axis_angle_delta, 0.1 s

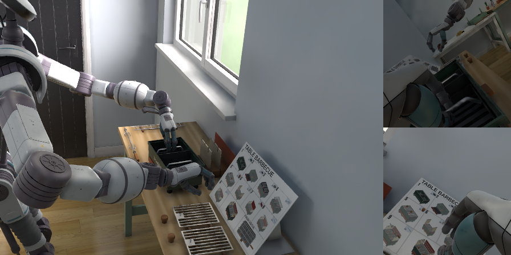R 645 -459 186, 61 -2 -79, 79 -3 61, 24, tips 22 36 153, 30 80 155, 6 81 155. L 677 -10 123, 3 -31 -95, 3 95 -31, 1, tips 22 -47 153, 29 -69 154, 6 -69 154. Base. Camera 43 -1601 1053, 38 82 -43, 92 -39 7

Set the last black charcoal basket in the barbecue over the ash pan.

right position: 0.0 0.0 0.0; thumb: 0.0 0.0 0.0; index: 0.0 0.0 0.0; middle: 0.0 0.0 0.0
left position: -0.1 0.1 -0.5; rotation: 0.62 -0.72 0.32 0.1; gripper: 0.0; thumb: 0.3 -2.2 -0.8; index: 0.0 1.4 -0.6; middle: 0.0 0.7 -0.3
base: 0.0 0.0 0.0
